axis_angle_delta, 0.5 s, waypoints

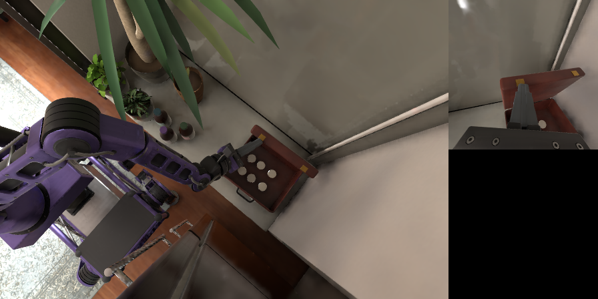R 420 594 311, 29 88 -38, 95 -31 0, 0. Camera 444 390 1154, -11 14 -98, 77 64 0

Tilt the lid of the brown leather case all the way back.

position: -0.3 7.1 0.8; rotation: 0.91 -0.22 0.35 2.1
